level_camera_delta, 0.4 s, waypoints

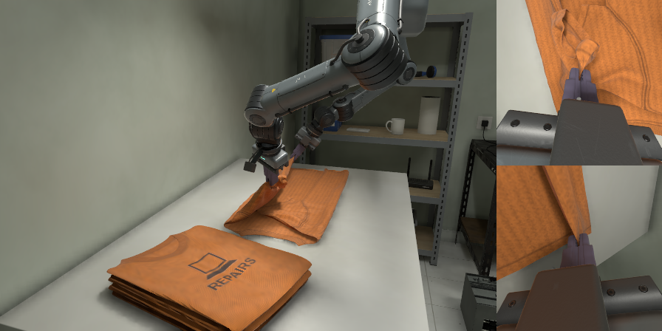R 195 396 1604, -53 83 18, -78 -56 28, 3. L 71 340 1103, 11 85 52, 67 33 -67, 4. Base. Camera 459, 0 26 97, 100 -1 0

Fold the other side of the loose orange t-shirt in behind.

R511509496502500507498 L525528491503516511496 B500500500
